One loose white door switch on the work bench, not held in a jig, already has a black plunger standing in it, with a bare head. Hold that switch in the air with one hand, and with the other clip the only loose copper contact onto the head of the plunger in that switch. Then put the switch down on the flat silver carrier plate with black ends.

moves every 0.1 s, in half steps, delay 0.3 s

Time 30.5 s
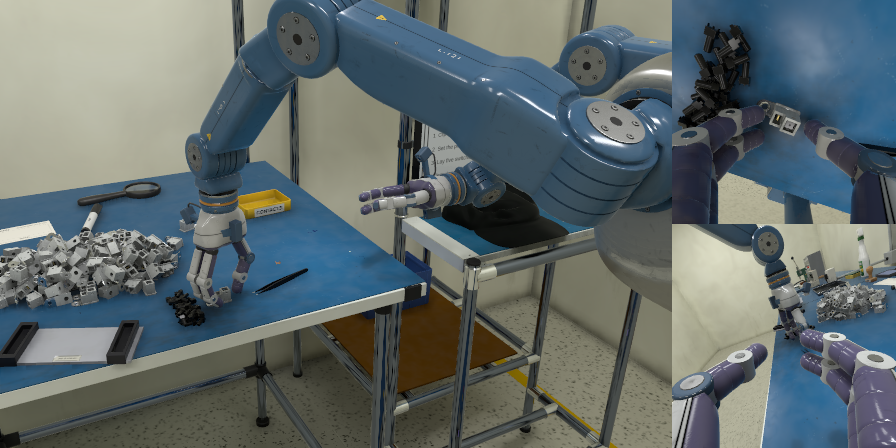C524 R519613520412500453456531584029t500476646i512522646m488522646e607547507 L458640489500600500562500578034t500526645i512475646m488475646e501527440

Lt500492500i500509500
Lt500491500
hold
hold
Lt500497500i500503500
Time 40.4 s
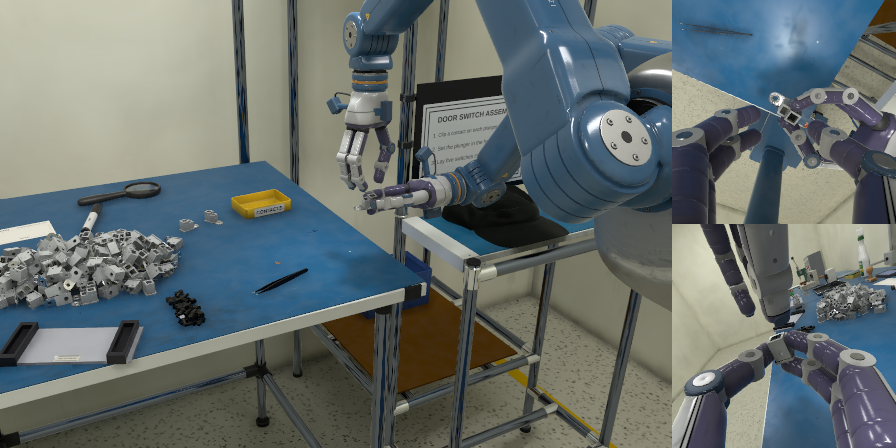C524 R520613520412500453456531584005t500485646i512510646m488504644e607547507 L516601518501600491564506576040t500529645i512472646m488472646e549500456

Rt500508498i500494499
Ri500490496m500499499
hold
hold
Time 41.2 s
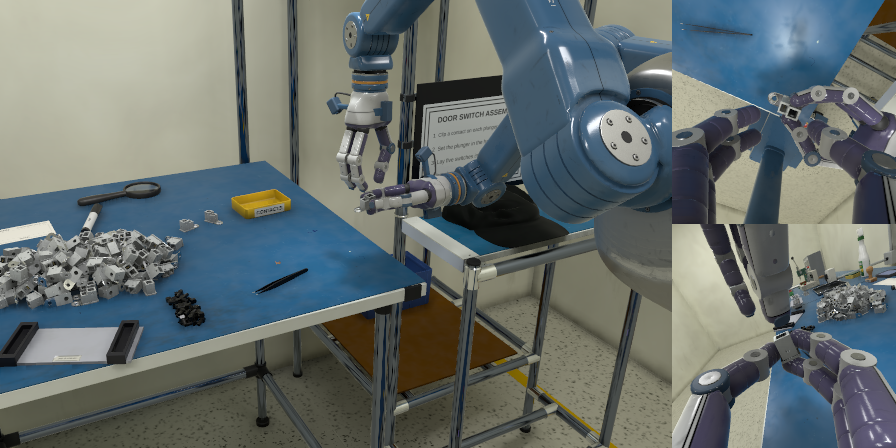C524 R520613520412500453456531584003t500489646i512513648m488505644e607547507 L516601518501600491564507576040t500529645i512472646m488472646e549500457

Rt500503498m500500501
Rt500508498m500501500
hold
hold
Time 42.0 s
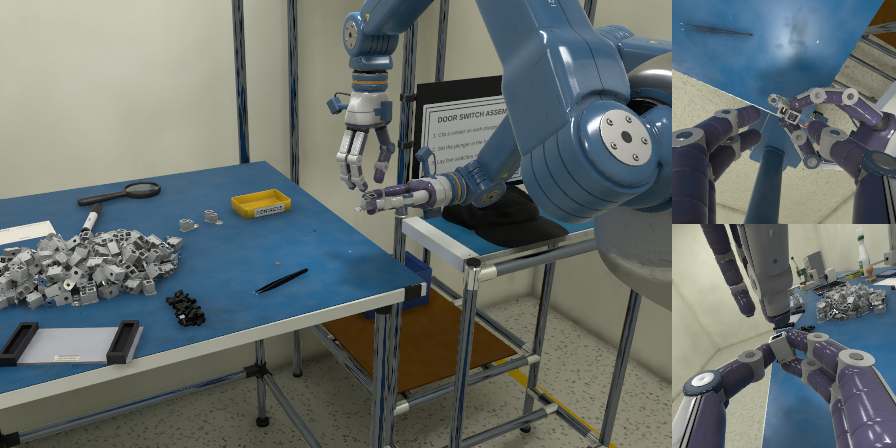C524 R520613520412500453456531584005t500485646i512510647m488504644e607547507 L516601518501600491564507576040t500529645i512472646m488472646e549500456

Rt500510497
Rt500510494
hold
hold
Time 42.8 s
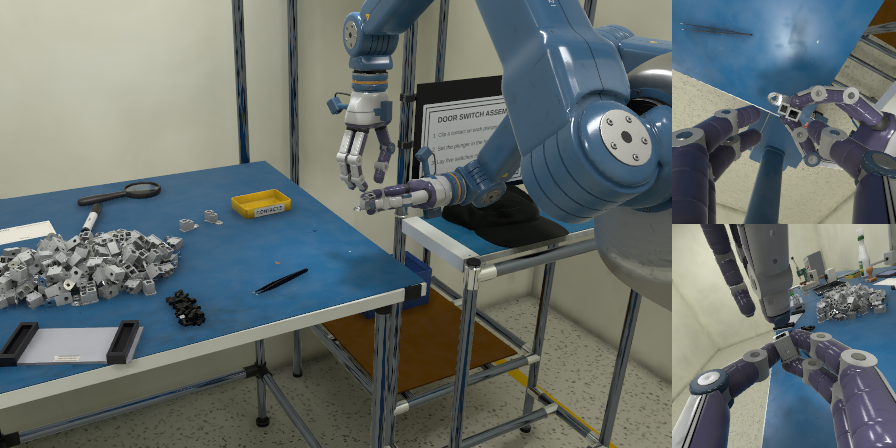C524 R520613520412500453456531584002t500489645i512513648m488505644e607547507 L516601518501600491564507576040t500529645i512472646m488472646e549500457

Lt500506502i500495502m500494502
Lt500516504i500481504m500482504
Lt500534503i500467503m500465502
Lt500539499i500465500m500462499
Lt500528497i500471496m500474497
Lt500514497i500483496m500484496
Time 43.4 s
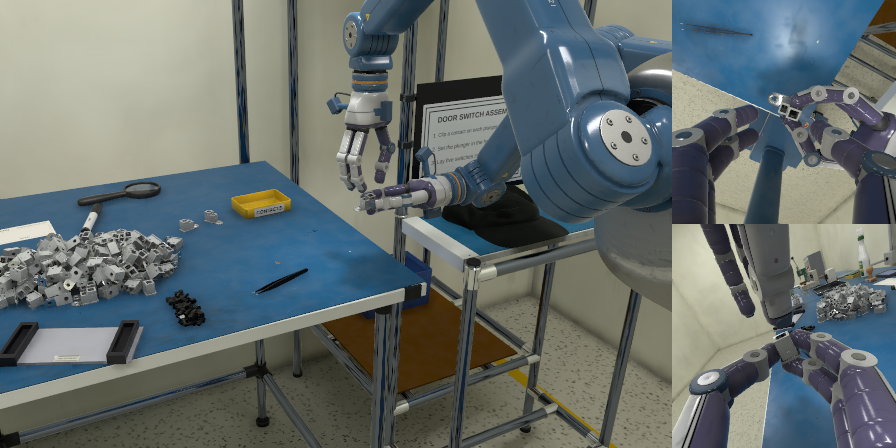C524 R520613520412500453456531584002t500489645i512513648m488505644e607547507 L516601518501600491564507576071t500544649i512456650m488456650e549500456

Lt500508498
hold
Lm500498500
L501496496t500497500i500503500m500504500
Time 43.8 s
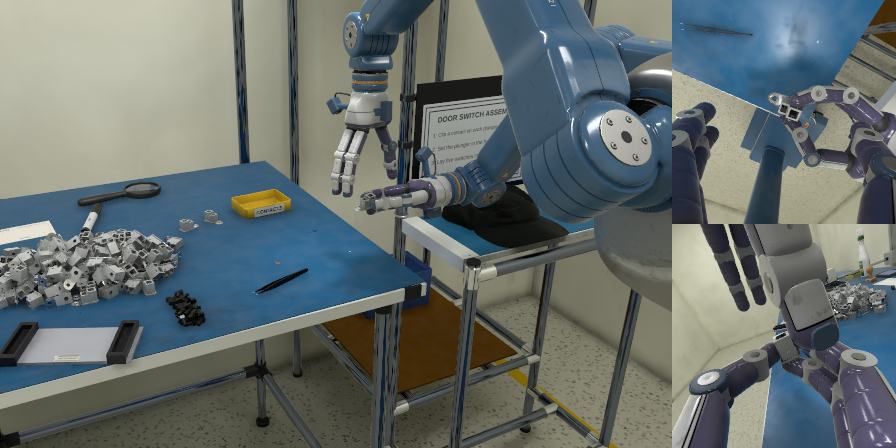C524 R520613520412500453456531584002t500489645i512513648m488505644e607547507 L516601518501600491564507576126t500572646i512428647m488429647e549500456

L486498498t500487500i500512500m500513500
L467498501i500512500m500512500
L455500503498514499500t500490499i500511499m500511499
L452500503501530498500t500493500i500511500m500511500
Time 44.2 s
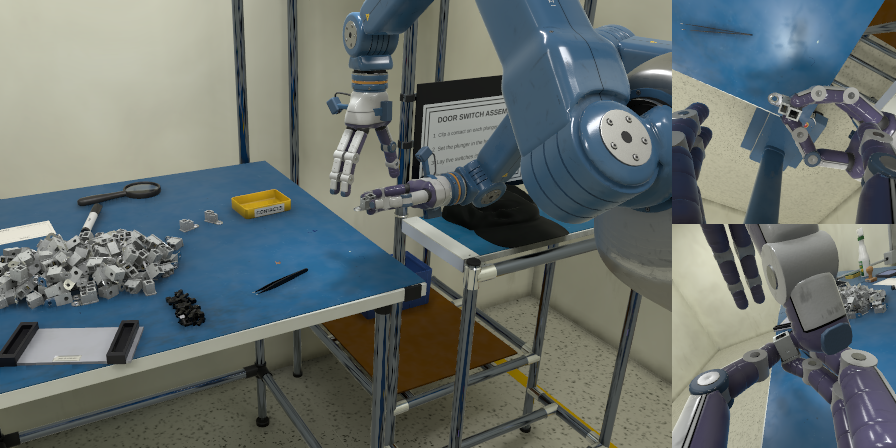C524 R520613520412500453456531584002t500489645i512513648m488505644e607547507 L516600518501600491564507576126t500574646i512428647m488429647e548500456

L455502503503538500500t500494500i500511500m500512500
L459502501503542500500t500494500i500512500m500513500
L462504501501544498500t500494499i500512498m500512497
L462508501501544498500t500493500i500512494m500512492
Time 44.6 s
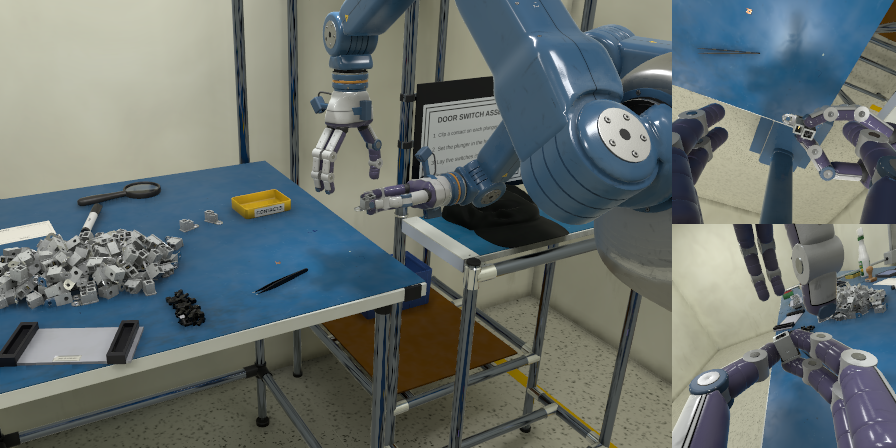C524 R519613520412500453456531584002t500489645i512513648m488505644e607547507 L506601520501600491575505566099t500560646i512444647m488444647e539504457

L459512501503544500500t500492500i500513488m500513486
L462514501504542498500t500491500i500512486m500512487
L466516500503542500500t500490495i500511489m500511491
L467520498503542500500t500490491i500510494m500510496
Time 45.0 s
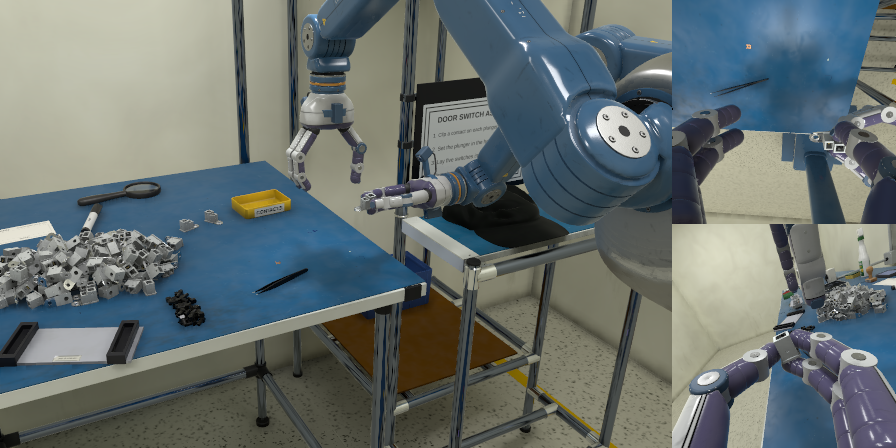C524 R520613520412500453456531584002t500489645i512513648m488505644e607547507 L495603521499600492594503534073t500552646i512461641m488463639e533508457

L469524499501544498500t500490488i500510498m500509499
L472528499501544498500t500488488i500512500m500512500
L474532499503544500500t500490492i500512500m500511500
L479532497503542500500t500492495i500505500m500505500
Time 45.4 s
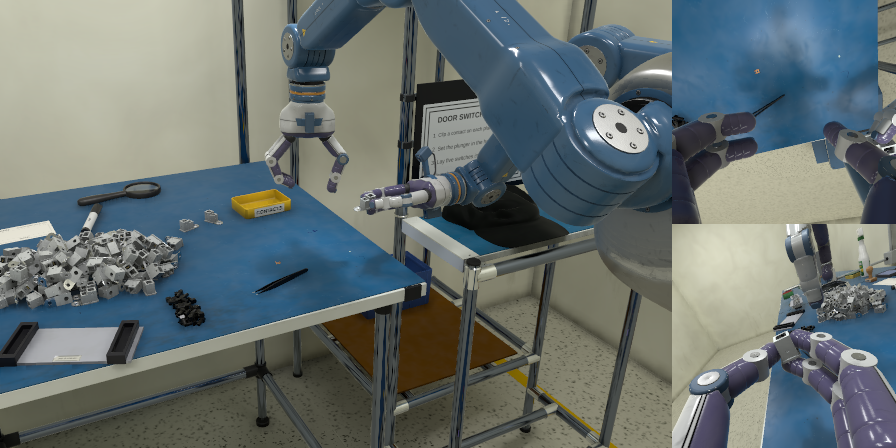C524 R520613520412500453456531584002t500489645i512513648m488505644e607547507 L488608523499600494600501502047t500539638i512474630m488475631e528514458

L480534496504542498500t500494499i500505500m500504500
L483538496503542497500t500494500
L487540494501544498500t500492500
L491542492501544498500t500493500
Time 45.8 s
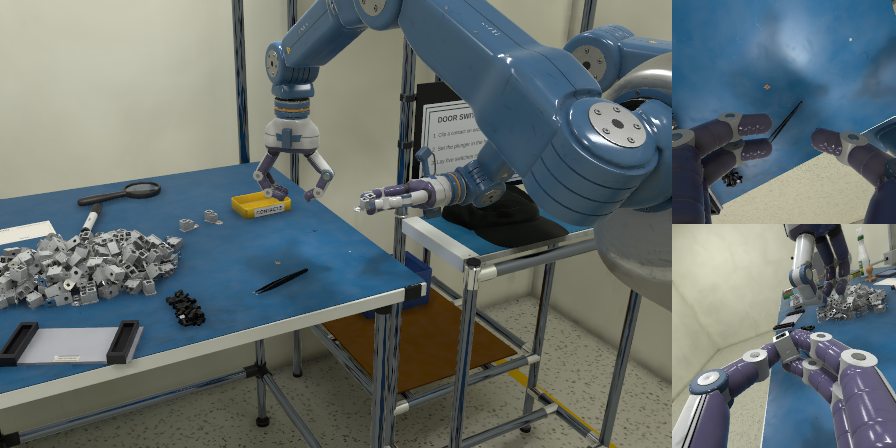C524 R520613520412500453456531584002t500489645i512513648m488505644e606547507 L482616523499600496595500469027t500528629i512484631m488484631e524520459

L492540493503544500500t500494500
L494540492504542498500t500495500
L495542490503542497500t500499500m500501500
L498542490501542498500t500498499i500502499m500503499
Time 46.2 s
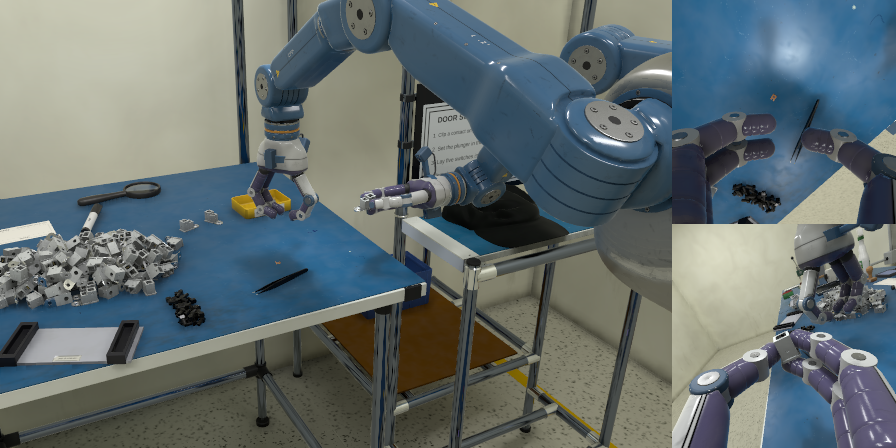C524 R519613520412500453456531584002t500489645i512513648m488505644e606547507 L479624524500600497582499443018t500520630i512486631m488486631e521527461

L502538489501536498500i500500499m500501499
L502532489501528498500t500497500i500499500
L503528487498518499500i500499500m500499500
L506528484
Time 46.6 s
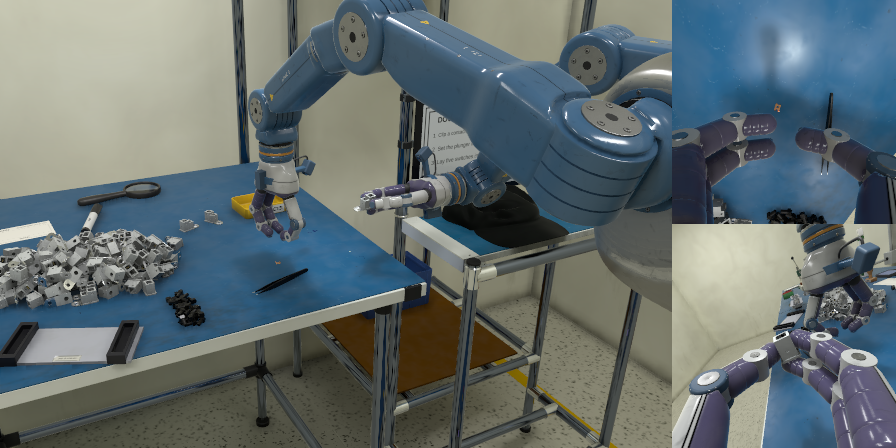C524 R519613520412500453456531584002t500489645i512513648m488505644e606547507 L477633524501600499560499420014t500518629i512487630m488487631e519534462

L507522482498500499500
hold
hold
hold
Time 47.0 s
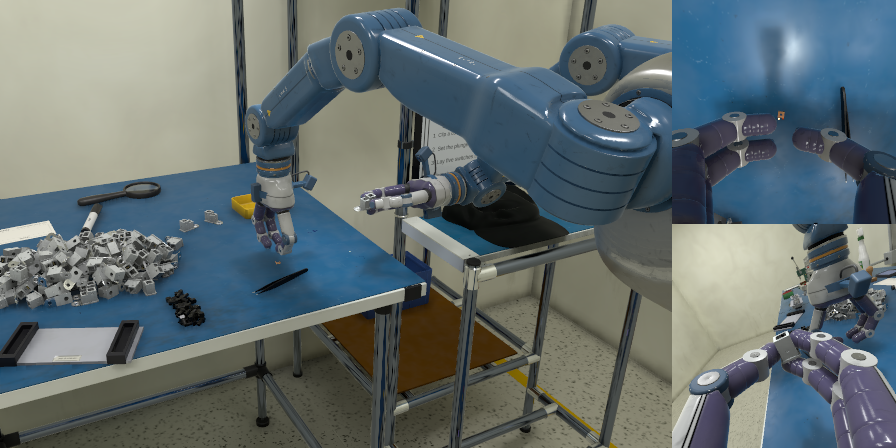C524 R520613520412500453456531584002t500489645i512513648m488505644e607547507 L476639524501600499551499414012t500515630i512486630m488487630e518538463

L511508481
L511514481
L511520481
L511524478
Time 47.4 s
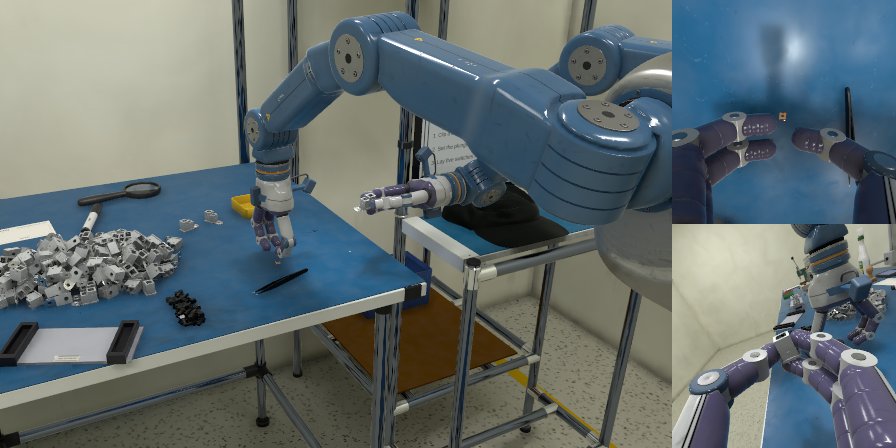C524 R520613520412500453456531584002t500489645i512513648m488505644e607547507 L476639524501600500551499414012t500515630i512486630m488487630e518539463

L511524478
L511524478
L513522479
L513518479495498496500
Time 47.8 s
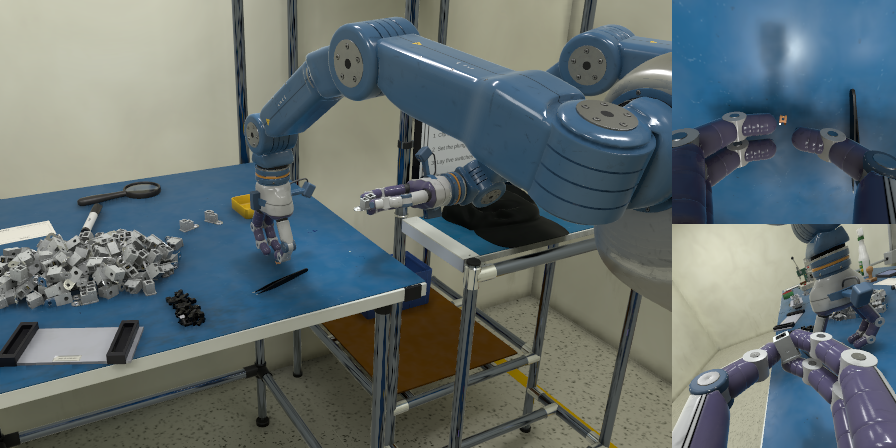C524 R520613520412500453456531584002t500489645i512513648m488505644e607547507 L476642524501600500551499414012t500515630i512486630m488487630e518541463

L514514478
L515514476
hold
hold
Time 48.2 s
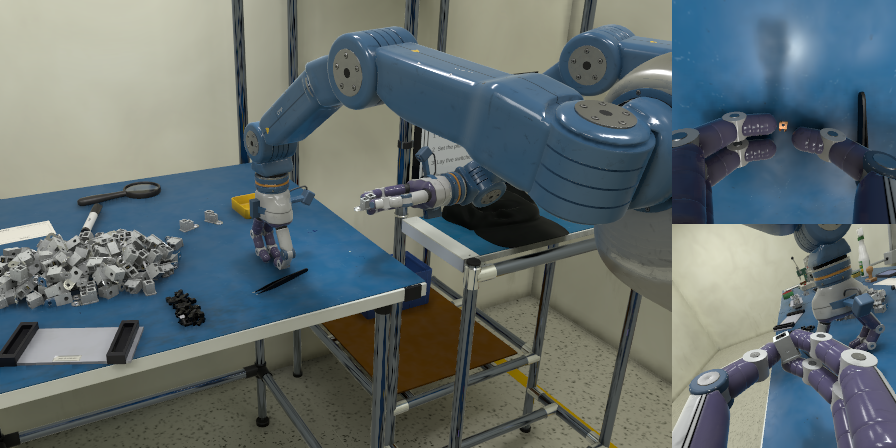C524 R520613520412500453456531584002t500489645i512513648m488505644e607547507 L475645524501600500551499414012t500515630i512486630m488487630e517544464

hold
L517508475t500495500i500505500m500504500
hold
L517508475496500499500m500505500
Lt500496500i500505500m500505500
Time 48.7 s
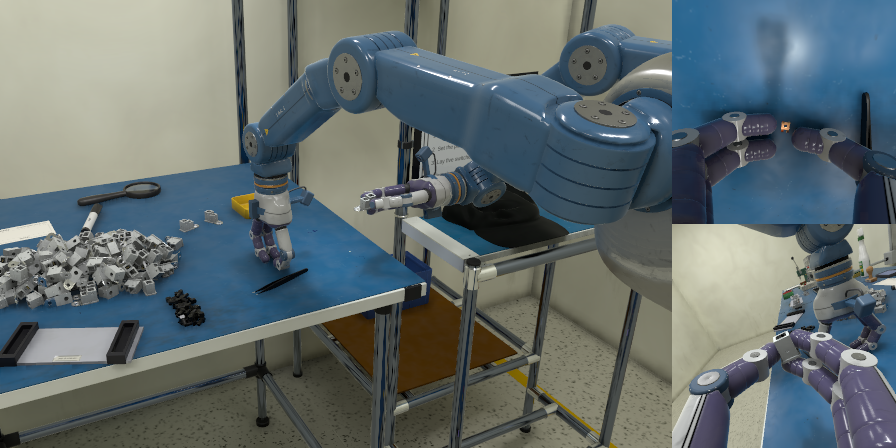C524 R520613520412500453456531584002t500489645i512513648m488505644e607547507 L475645524501600500552499414011t500515629i512486630m488487630e517544464

L517508475t500497500i500505500m500505500
Lt500496500m500505500
Lt500500499i500501499m500500499
Lt500498497i500503498m500500499
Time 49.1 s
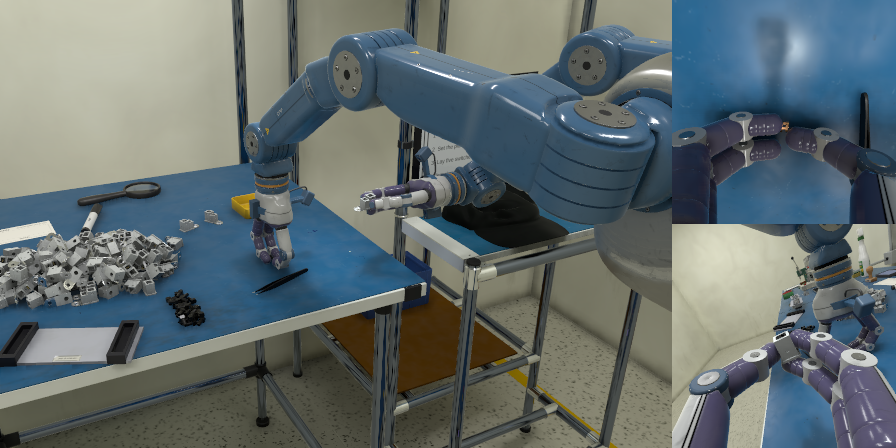C524 R520613520412500453456531584002t500489645i512513648m488505644e607547507 L475645524501600500551499414001t500509630i512491631m488492630e518543464

Li500503497
Lt500496497i500504498m500502499
Lt500496498
hold
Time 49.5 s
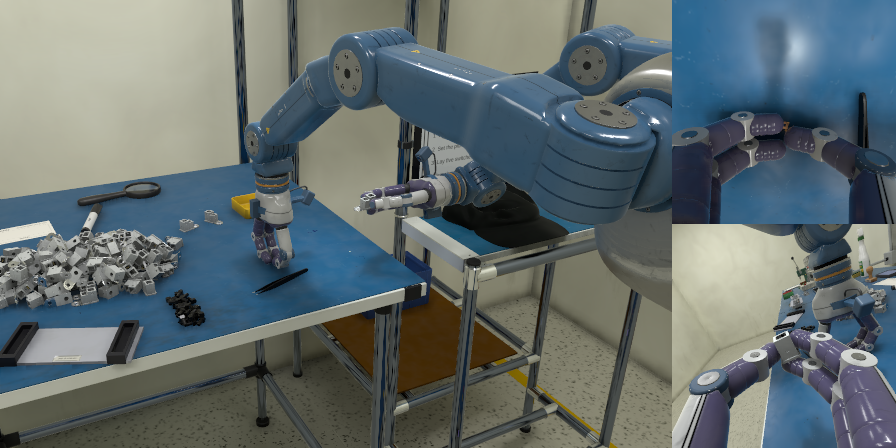C524 R520613520412500453456531584002t500489645i512513648m488505644e607547507 L475645524501600500551499414000t500509629i512491631m488494629e518543464

hold
hold
hold
L515504476
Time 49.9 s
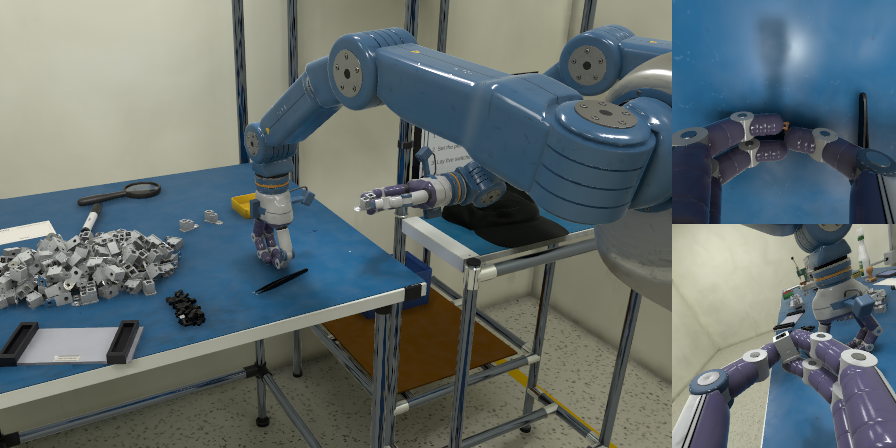C524 R520613520412500453456531584002t500489645i512513648m488505644e607547507 L475645524501600500551499414000t500509629i512491631m488496629e518543464

L514498478
L514490478497500497500
L514484478
L514486478
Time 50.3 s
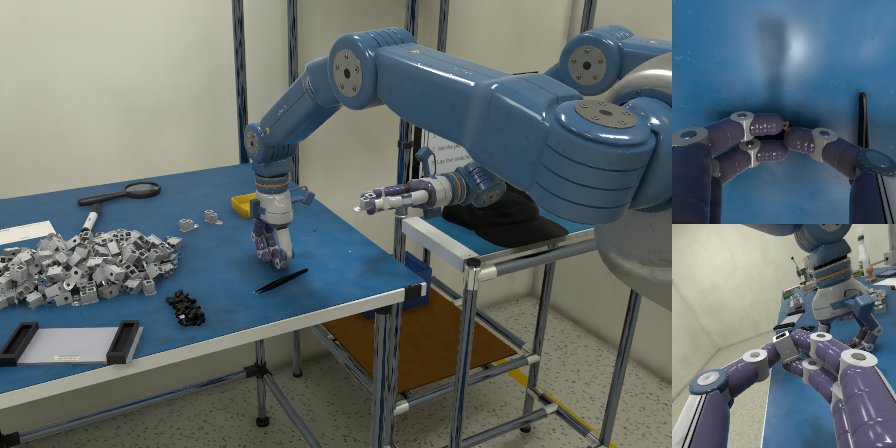C524 R519613520412500453456531584002t500489645i512513648m488505644e607547507 L475644524501600500551499414000t500509629i512491631m488496629e518543464

L514490478
L514500478
L514506478
hold
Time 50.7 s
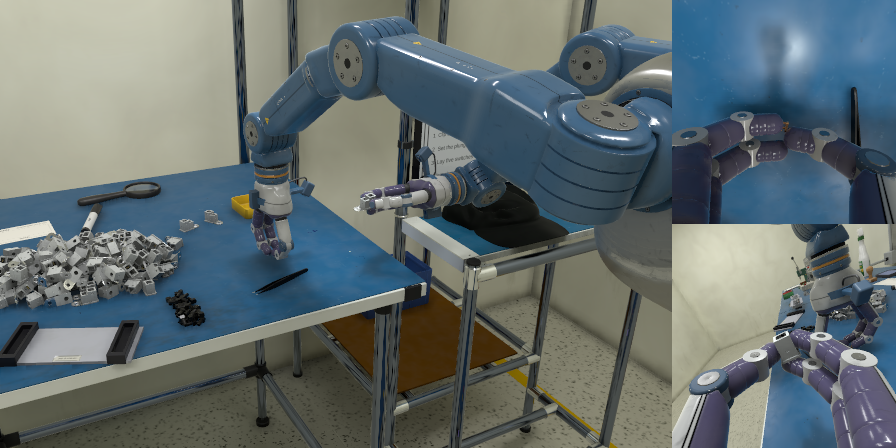C524 R520613520412500453456531584002t500489645i512513648m488505644e607547507 L475639524501600500551500414000t500509629i512491631m488496629e518539463

hold
L514496481497490497500
L516482482498480499500
L514464483498466499500i500506497
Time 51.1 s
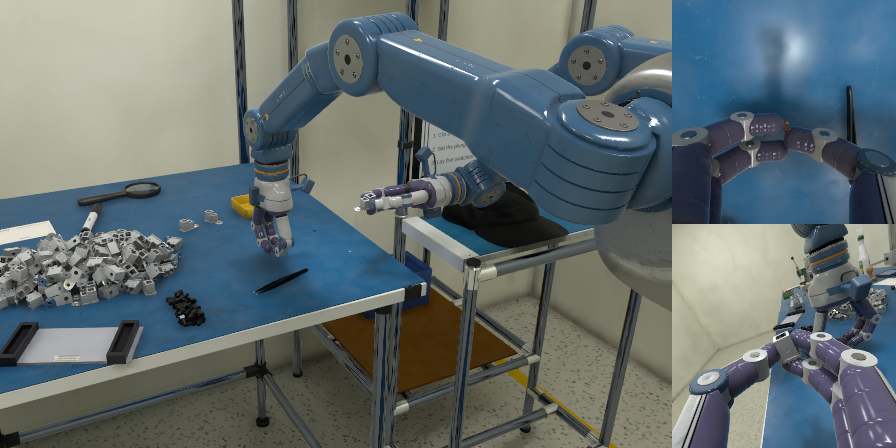C524 R520613520412500453456531584002t500489645i512513648m488505644e607547507 L475639524501600500551499414000t500509629i512491631m488496629e518539463

L516452485500456497500
L516448485500452497500
L517446486500450497500
L519446487500450497500
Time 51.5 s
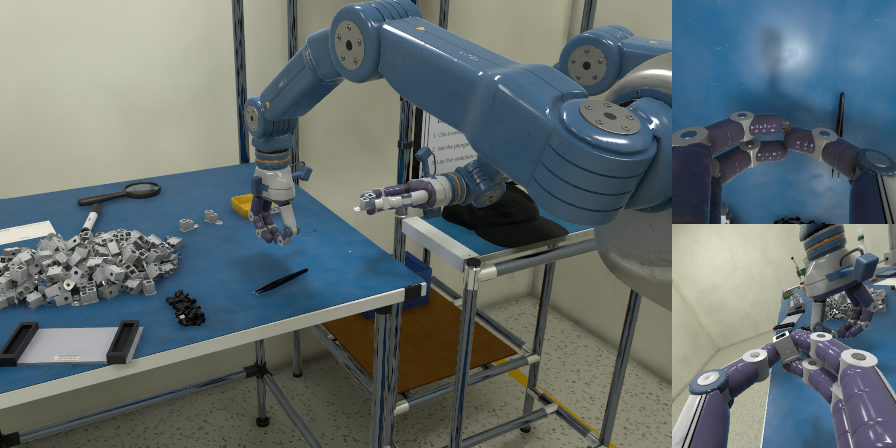C524 R520613520412500453456531584002t500489645i512513648m488505644e607547507 L476631524501600502570500428000t500509629i512491631m488496629e518532461

L522448487500452497500
L525448487501450498500
L529452488501450498500
L532450491501450498500
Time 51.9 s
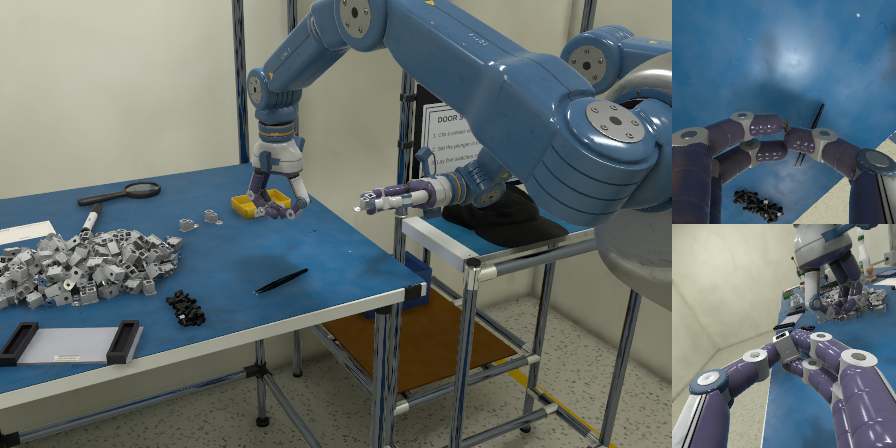C524 R519613520412500453456531584002t500489645i512513648m488505644e607547507 L480618524502600503593500463000t500509629i512491631m488496629e520521458

L536454492501452498500
L542460491501450498500
L546466490501450498500
L552472489501450498500
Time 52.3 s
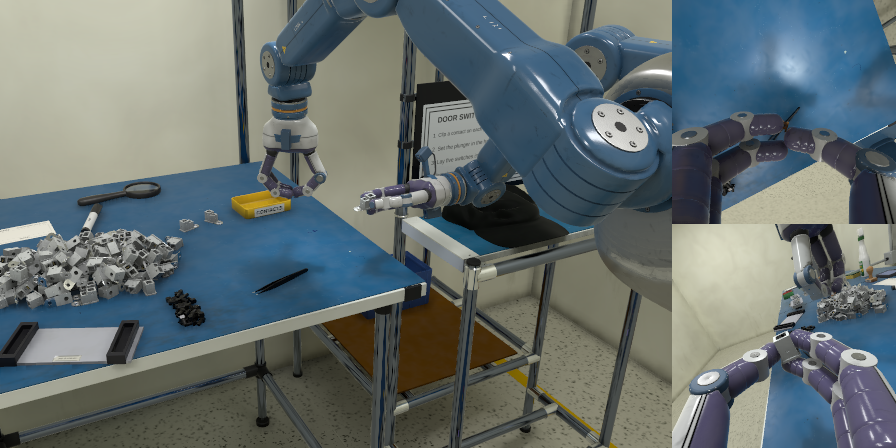C524 R519613520412500453456531584002t500489645i512513648m488505644e607547507 L486609523501600505600499495000t500509629i512491631m488496629e525511454

L555480489501452498500
L557486489500452497500
L557490489503450497500
L557494489503450497500
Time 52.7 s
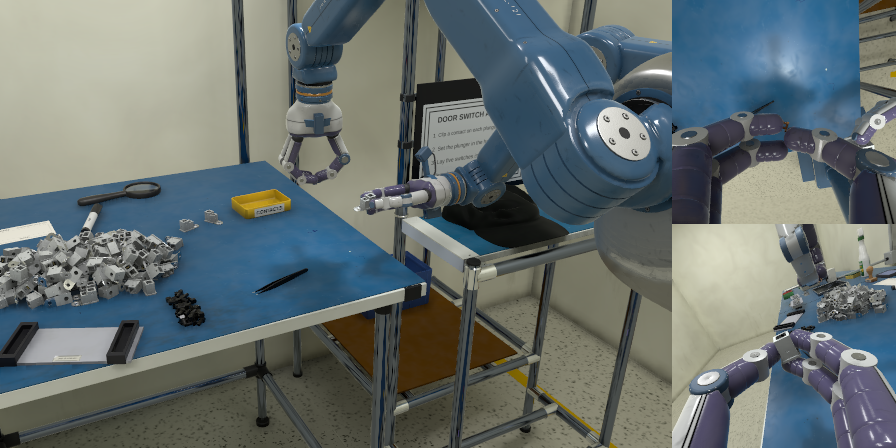C524 R520613520412500453456531584002t500489645i512513648m488505644e607547507 L498603521499600506593498536000t500509629i512491631m488496629e533502452

L557498489501454498500
L559500490501468498500
L556502490501484498500
L548500491500494497500
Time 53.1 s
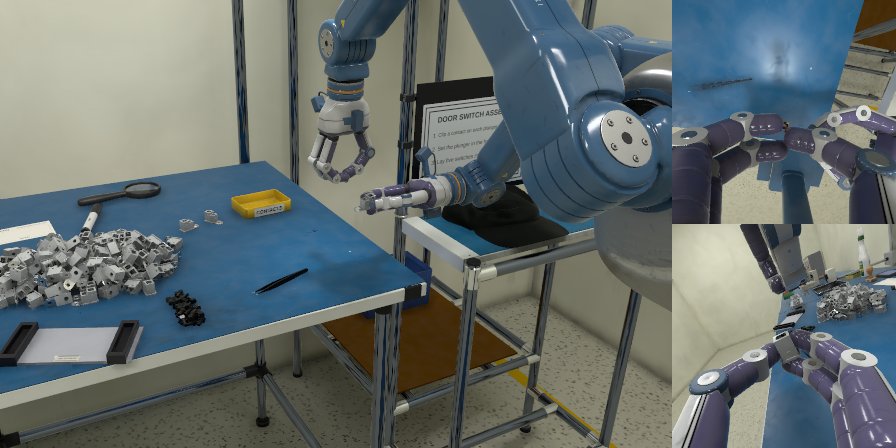C524 R519613520412500453456531584002t500489645i512513648m488505644e607547507 L510602520498600507575497566000t500509629i512491631m488496629e543497452

L535500493
L518500494
hold
L503498497
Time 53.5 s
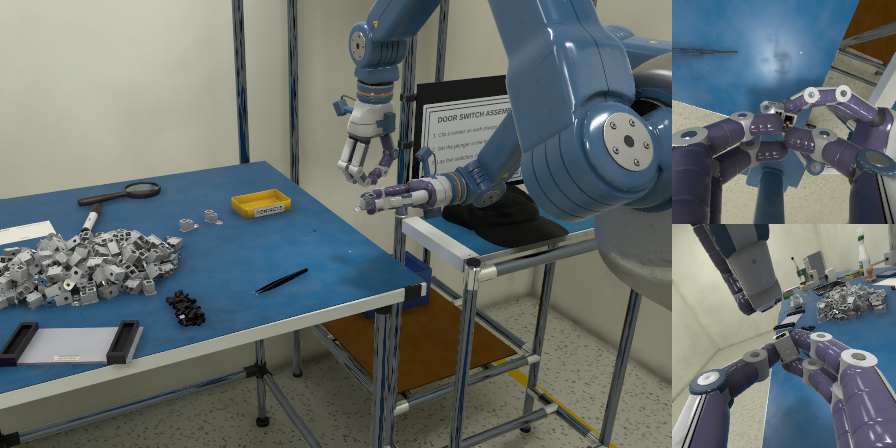C524 R520613520412500453456531584002t500489645i512513648m488505644e607547507 L519603519498600507571497570000t500509629i512491631m488496629e552495452

hold
hold
L503500497
L503504497
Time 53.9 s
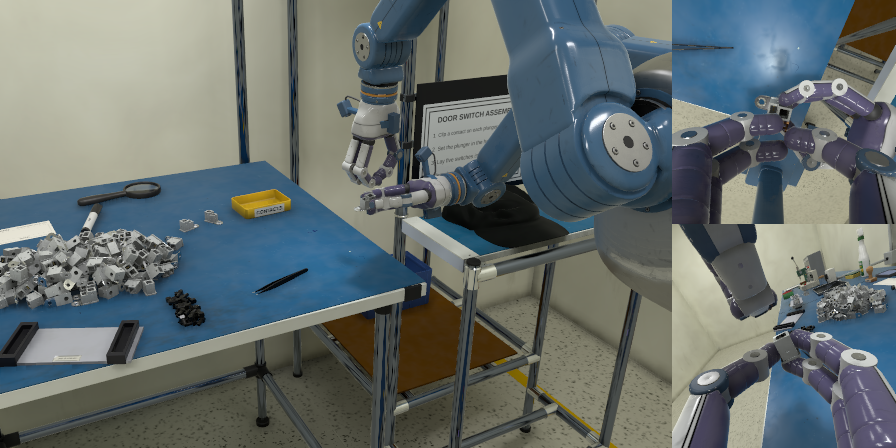C524 R520613520412500453456531584002t500489645i512513648m488505644e607547507 L519603519499600507572496570000t500509629i512491631m488496629e552495452

L504508498
L504512498
L504512498
L503512497
L503510497500500500500
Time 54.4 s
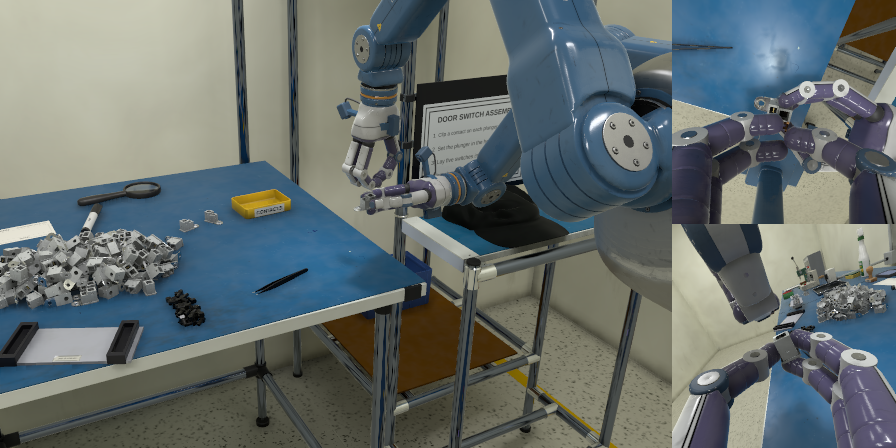C524 R519613520412500453456531584002t500489645i512513648m488505644e607547507 L519605519499600507572496570000t500509629i512491631m488496629e552496453

L503508497
L504504498
L504502498
Lt500497499i500506496
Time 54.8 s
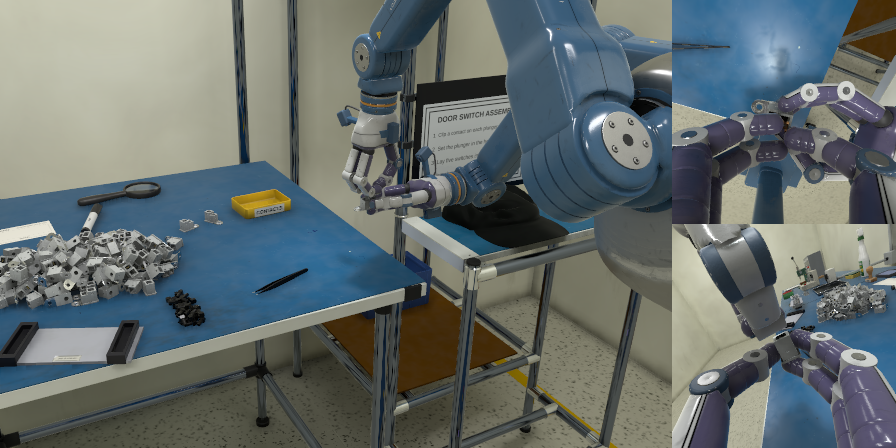C524 R520613520412500453456531584002t500489645i512513648m488505644e607547507 L519608519499600507571496570000t500509629i512491631m488496629e551497455

hold
hold
hold
hold
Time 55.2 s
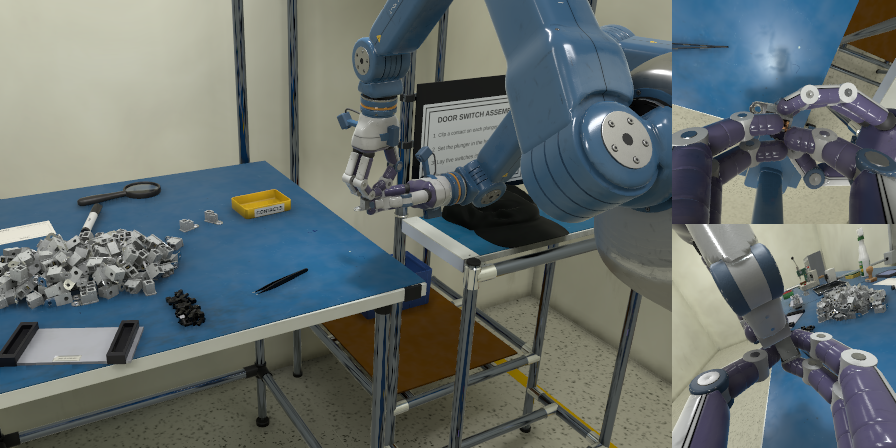C524 R520613520412500453456531584002t500489645i512513648m488505644e607547507 L519609519498600507571496570000t500509630i512491631m488496629e551497455

L504496495
hold
hold
hold
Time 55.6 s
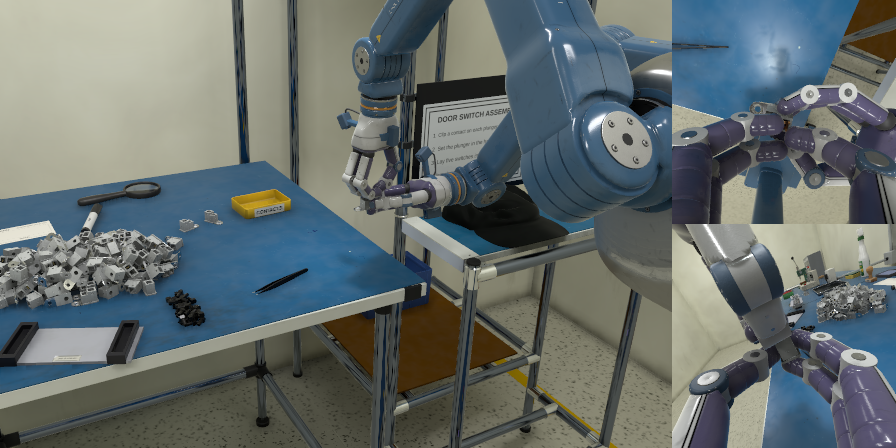C524 R520613520412500453456531584002t500489645i512513648m488505644e607547507 L519608519498600507571496570000t500509630i512492630m488496629e551497455

L503500497t500495496i500503499
L503502497i500501501
hold
L504502498
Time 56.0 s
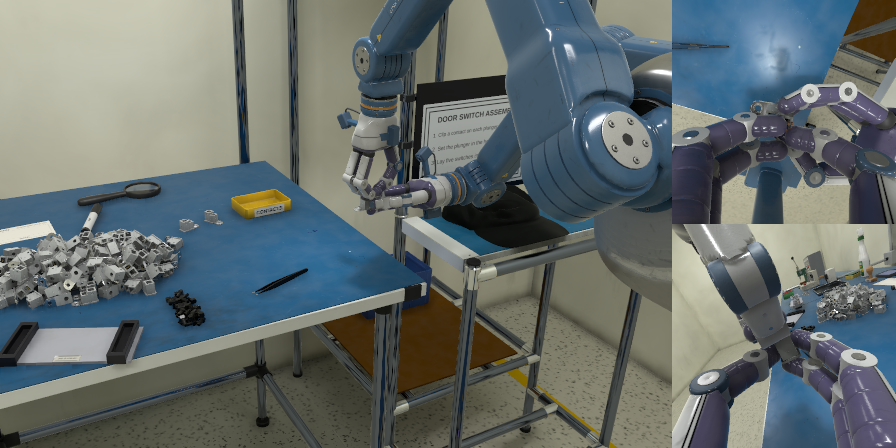C524 R520613520412500453456531584002t500489645i512513648m488505644e607547507 L519608519498600507571496570000t500509631i512495627m488496629e551497455

hold
L503502497
Rt500496501
Rt500494501m500498499
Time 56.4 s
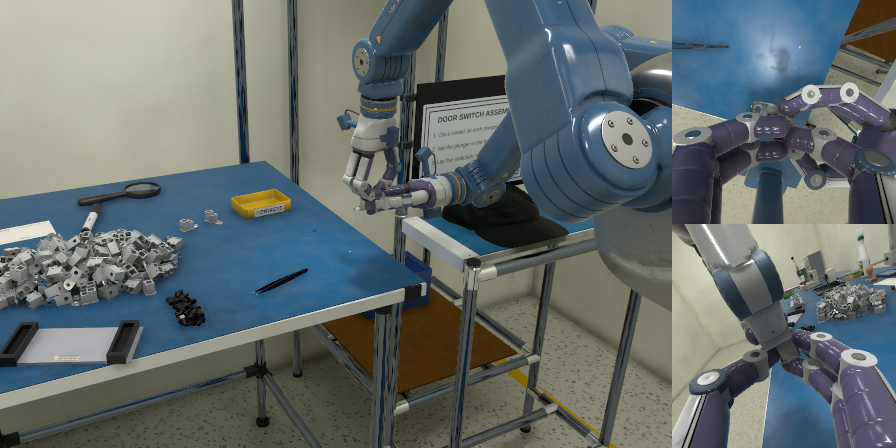C524 R520613520412500453456531584002t500490645i512513648m488505645e607547507 L519609519498600507571496570000t500509631i512496627m488496629e551498455

Rt500493502m500497499
Rm500497499
Rt500501500m500497499
Rt500503499m500498499 L502498494
